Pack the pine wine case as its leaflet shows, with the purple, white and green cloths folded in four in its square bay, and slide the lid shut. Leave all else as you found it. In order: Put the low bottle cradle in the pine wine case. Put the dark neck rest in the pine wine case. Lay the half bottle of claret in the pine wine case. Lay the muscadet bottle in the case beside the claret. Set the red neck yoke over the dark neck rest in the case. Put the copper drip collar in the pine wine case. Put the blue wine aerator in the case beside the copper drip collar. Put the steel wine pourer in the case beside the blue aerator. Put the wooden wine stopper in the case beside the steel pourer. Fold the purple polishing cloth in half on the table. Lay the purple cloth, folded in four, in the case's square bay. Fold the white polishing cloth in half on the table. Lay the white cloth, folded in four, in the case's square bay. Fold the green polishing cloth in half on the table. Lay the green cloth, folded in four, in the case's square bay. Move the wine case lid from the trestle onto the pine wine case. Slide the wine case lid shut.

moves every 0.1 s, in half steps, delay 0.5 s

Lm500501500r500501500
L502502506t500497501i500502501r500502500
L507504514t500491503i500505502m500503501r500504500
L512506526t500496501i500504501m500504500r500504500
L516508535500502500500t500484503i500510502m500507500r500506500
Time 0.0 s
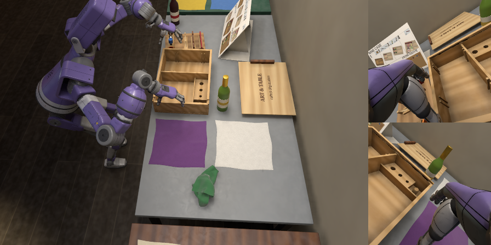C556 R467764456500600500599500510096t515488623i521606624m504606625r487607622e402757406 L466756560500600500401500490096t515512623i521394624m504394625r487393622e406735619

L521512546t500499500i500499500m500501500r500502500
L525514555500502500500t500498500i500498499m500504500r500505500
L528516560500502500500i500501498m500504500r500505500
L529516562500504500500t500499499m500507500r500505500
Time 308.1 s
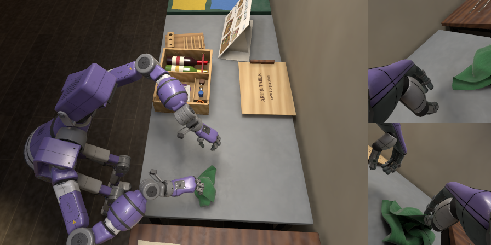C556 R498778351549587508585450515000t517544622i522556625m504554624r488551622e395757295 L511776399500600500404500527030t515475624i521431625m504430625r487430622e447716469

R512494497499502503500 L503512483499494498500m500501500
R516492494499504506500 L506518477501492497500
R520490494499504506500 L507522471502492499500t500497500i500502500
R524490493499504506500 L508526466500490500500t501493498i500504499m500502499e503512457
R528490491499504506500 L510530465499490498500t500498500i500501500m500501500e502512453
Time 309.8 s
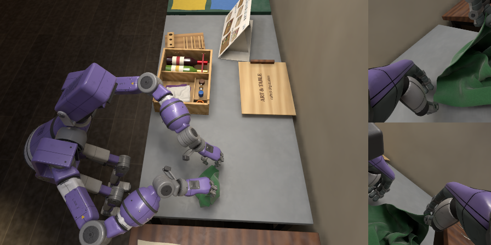C556 R510772347541591504591459510000t517544622i522556625m504554624r488551622e407754301 L515792385502600500401502516028t515475625i521432625m504432625r487431622e449726450

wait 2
L499502498500502500500
L499502496500504500500i500499500m500499500
L500504493500508500500
L501506490500512500500
R500500500501500502500 L501510487500516500500
L500510486500518500500
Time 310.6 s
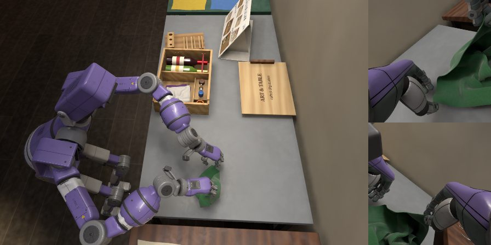C556 R510772347541591504591459510000t517544622i522556625m504554624r488551622e407754301 L515792385502600499401502516028t515475625i521432625m504432625r487431622e449726451

R500500500 L499512488500516500500
L501516490500512500500
L501520494500508500500
L501518497
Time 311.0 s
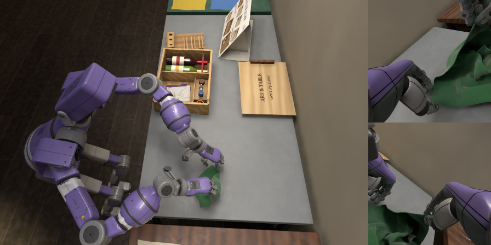C556 R510772347541591505591459510000t517544622i522556625m504554624r488551622e407754301 L515793383502600500403502525029t515475625i521431625m504431625r487431622e450728450

hold
L498504501
hold
Lt500501500
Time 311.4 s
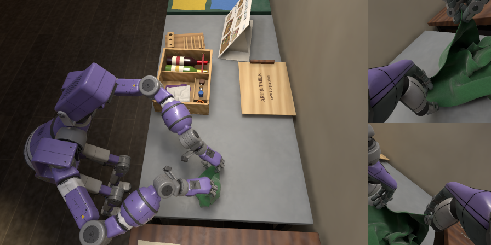C556 R510772347540591505591459510000t517544622i522556625m504554624r488551622e407754301 L515796380502600500406502534029t515475625i521431625m504431625r487431622e450731450

hold
Lt500499500i500502500m500501500r500501500
Lt500493499i500503500r500505500
Lt501487497i500506499m500503499
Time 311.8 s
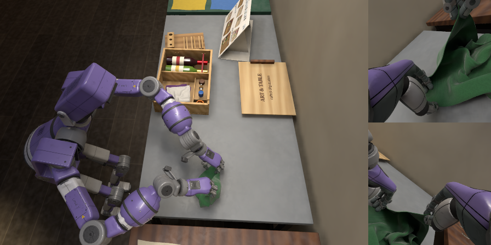C556 R510772347540591505591459510000t517544622i522556625m504554624r488551622e407754301 L515797380502600499406502534029t515475624i521431625m504431625r487431622e450731450

Lt501482495i500509498m500505499r500505500
R500500500 Lt501489497i500506498r500503500
Lt501490497i500506498m500504499r500503500
Lt500496499
Lt501493498i500505499m500503500r500502500
Lt500493498i500505499m500503500r500502500
Li499506499m500503500r500502500
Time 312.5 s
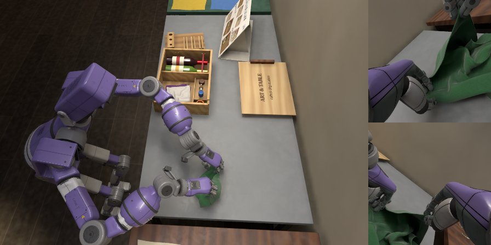C556 R510772347540591505591459510000t517544622i522556625m504554624r488551622e407754301 L515798380502600499406502534010t516461621i521438624m504435624r487436622e450732450

Lt501492497i499507498m500503499r500502500
Lt501491497i499508498m500503499r500503500
Lm500503500
Lm500503500
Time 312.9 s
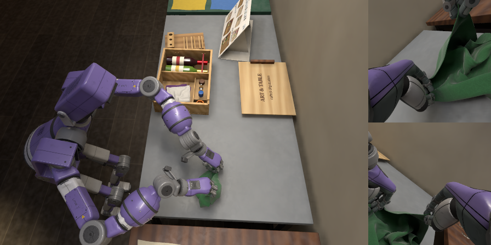C556 R510772347540591505591459510000t517544622i522556625m504554624r488551622e407754301 L515798380502600500406502534002t516457620i521441623m504439624r487439622e450732450

Lt501490496i500509497m500504499r500502500
hold
Lt501489496i500510497
Lr500501500
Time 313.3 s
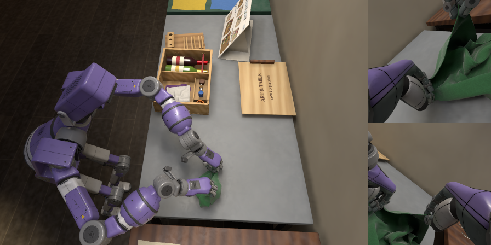C556 R510772347540591505591459510000t517544622i522556625m504554624r488551622e407754301 L515798380502600499406502534000t516456621i520441624m504441624r487442622e450732450

Lm500504499
Lr500501500
Lt501488495i499510497r500501500
Lm501504499
Lr500501500
Lt501487495i500511496r500501500
Lm500504498
Lr500501500
Li499511496m500505498
Lt501487494r500501500
L501500502
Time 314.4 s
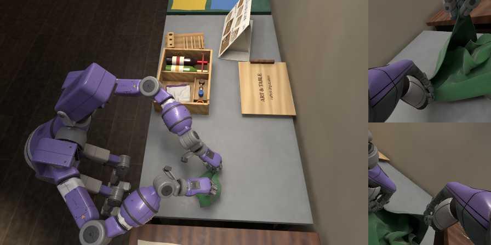C556 R510772347540591505591459510000t517544622i522556625m504554624r488551622e407754301 L515797380502600499406502534000t516456622i522442625m504443624r487447622e450731450

R501496502498500501500 L501494504
R501492502498502504500 L501484509
R502488503499502506500 L502474513499500498500e499474513
R503484505499502506500 L501464519i499512496e498470518
R504480507499502506500 L500456522499500496500
R504478509500502507500 L502450525t501486494
R502478511500502507500 L502450528499500498500
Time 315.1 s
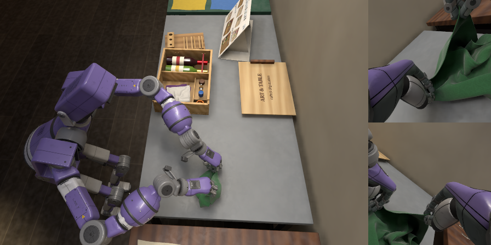C556 R510771347539592504592461509000t517544622i522556625m504554624r488551622e408753301 L515795382502600499406502534000t516455622i521442625m504445624r487447622e450730451

R503478515500502507500 L501450531498500497500m500504499r500501500
R503478515499502506500 L501452531
R503478515499502506500 L502452532499500498500e489470531
R502478513499502506500e514480510 L502454532499500498500
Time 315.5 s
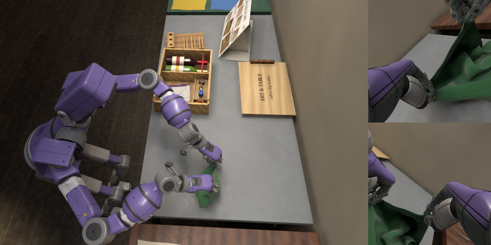C556 R511767349534594503594466508000t517544622i522556625m504554624r488551622e411751303 L516785387504600499406504534000t516456622i521443625m504445624r487447622e449724457

R503478515499502506500 L502456535499500496500
R503478515501502504500 L502456535
R503478515501502504500 L503454537498498497500
R503478515499502506500 L503456537
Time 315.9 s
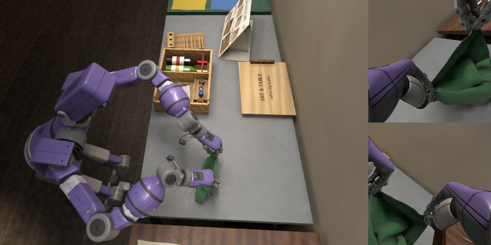C556 R511762352530595502595470507000t517544622i522556625m504554624r488551622e415748306 L516775394506600498406507534000t516456622i521443625m504445624r487448622e448718464

R503480515499502506500 L503456537501500497500
R501480516499502506500 L502456535499500496500
R502480513501502504500 L502458532
R503482512501502504500 L504462531499500498500
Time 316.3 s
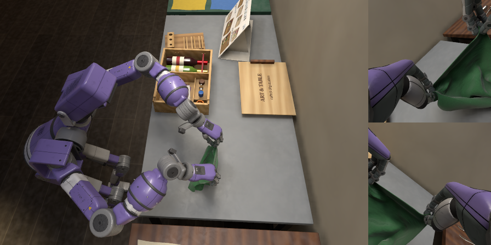C556 R511758355527596502596473505000t517544622i522557625m504554624r488551622e419744309 L516766400509600497406510534000t516456622i521443625m504445624r487448622e445713472

R503488508 L502472525499500498500e488486518
R502490506499500503500 L502478521i499512495
R499492503 L501486512t502486494
Rm501495498
